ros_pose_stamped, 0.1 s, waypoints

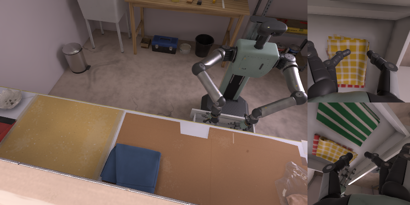R 548 -230 619, -9 11 -99, -76 -65 0, 29, tips 0 -24 145, 23 102 130, 0 22 147, -23 103 129. L 479 35 519, -18 -4 -98, 0 100 -4, 41, tips 0 30 145, 23 -102 130, 0 -28 146, -23 -103 129. Base. Camera 1456 -526 1979, -59 -13 -79, -22 98 1
right_pose: {position: {x: 0.5483, y: -0.2298, z: 0.6193}, orientation: {x: -0.906, y: 0.418, z: 0.065, w: 0.031}}
right_gripper: {position: 0.0286}
right_thumb: {thumb_x: 0.0000, thumb_y: -0.0244, thumb_z: 0.1453}
right_index: {index_x: 0.0230, index_y: 0.1018, index_z: 0.1300}
right_middle: {middle_x: 0.0000, middle_y: 0.0219, middle_z: 0.1467}
right_ring: {ring_x: -0.0230, ring_y: 0.1026, ring_z: 0.1292}
left_pose: {position: {x: 0.4788, y: 0.0348, z: 0.5187}, orientation: {x: -0.001, y: -0.996, z: 0.020, w: 0.090}}
left_gripper: {position: 0.0407}
left_thumb: {thumb_x: 0.0000, thumb_y: 0.0300, thumb_z: 0.1446}
left_index: {index_x: 0.0230, index_y: -0.1022, index_z: 0.1295}
left_middle: {middle_x: 0.0000, middle_y: -0.0283, middle_z: 0.1462}
left_ring: {ring_x: -0.0230, ring_y: -0.1026, ring_z: 0.1292}
base: {forward: 0.0000, left: 0.0000, turn_left: 0.000}

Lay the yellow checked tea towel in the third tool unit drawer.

right_pose: {position: {x: 0.5485, y: -0.2294, z: 0.6189}, orientation: {x: -0.906, y: 0.418, z: 0.066, w: 0.031}}
right_gripper: {position: 0.0288}
right_thumb: {thumb_x: 0.0000, thumb_y: -0.0242, thumb_z: 0.1453}
right_index: {index_x: 0.0230, index_y: 0.1029, index_z: 0.1289}
right_middle: {middle_x: 0.0000, middle_y: 0.0227, middle_z: 0.1468}
right_ring: {ring_x: -0.0230, ring_y: 0.1021, ring_z: 0.1295}
left_pose: {position: {x: 0.4794, y: 0.0314, z: 0.5216}, orientation: {x: -0.001, y: -0.996, z: 0.019, w: 0.090}}
left_thumb: {thumb_x: 0.0000, thumb_y: 0.0310, thumb_z: 0.1443}
left_middle: {middle_x: 0.0000, middle_y: -0.0293, middle_z: 0.1460}
left_ring: {ring_x: -0.0230, ring_y: -0.1026, ring_z: 0.1295}
base: {forward: 0.0006, left: -0.0002, turn_left: 0.000}
